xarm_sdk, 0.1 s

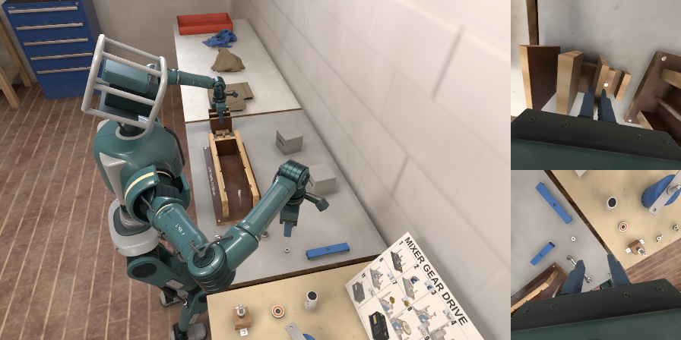R 378 -395 293, 0 -1 -100, -57 -82 0, 42. L 456 496 88, 0 0 -100, -18 -98 0, 8. Base. Camera 51 -904 1065, 29 68 -68, 92 -39 1
right.set_servo_cartesian([378.4, -395.0, 292.9, 179.8, -0.4, -34.4])
right.set_gripper_position(323)
left.set_servo_cartesian([456.2, 495.7, 88.2, -180.0, 0.0, -10.1])
left.set_gripper_position(63)
base.move(0.0, 0.0, 0.0)

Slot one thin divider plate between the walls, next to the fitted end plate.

right.set_servo_cartesian([378.7, -394.7, 293.0, 179.8, -0.4, -34.4])
left.set_servo_cartesian([456.2, 495.7, 96.2, -179.9, -0.1, -10.1])
left.set_gripper_position(4)
base.move(-0.1, 0.0, 0.0)
